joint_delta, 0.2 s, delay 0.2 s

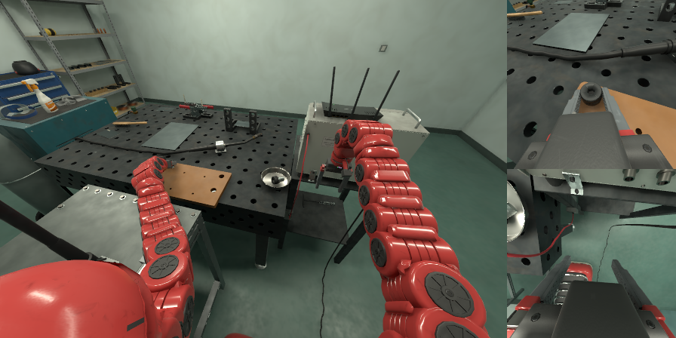R joints 19 34 -13 2 6 -37 8, 718 -158 107, 0 0 -100, 0 -100 0, 80. L joints 20 23 15 8 33 -17 -26, 746 649 47, 73 36 -57, 44 -90 0, 39. Torso joints 606. Camera 168 24 631, 73 19 -66, 25 -97 0

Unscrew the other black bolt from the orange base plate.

R507498495503500498505500 L322535539446076545970491
